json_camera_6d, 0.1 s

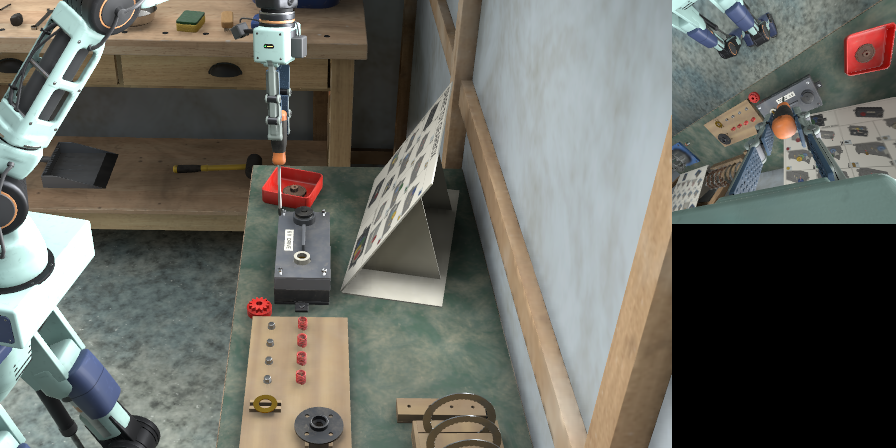R -105 -181 1641, 0 94 35, 25 -33 91, 32. Base. Camera 1051, 3 -83 -56
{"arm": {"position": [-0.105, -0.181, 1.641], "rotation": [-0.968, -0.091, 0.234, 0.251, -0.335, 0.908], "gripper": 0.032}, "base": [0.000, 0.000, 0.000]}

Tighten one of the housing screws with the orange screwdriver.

{"arm": {"position": [-0.097, -0.215, 1.648], "rotation": [-0.986, -0.100, 0.131, 0.164, -0.490, 0.856], "gripper": 0.023}, "base": [0.000, 0.000, 0.000]}
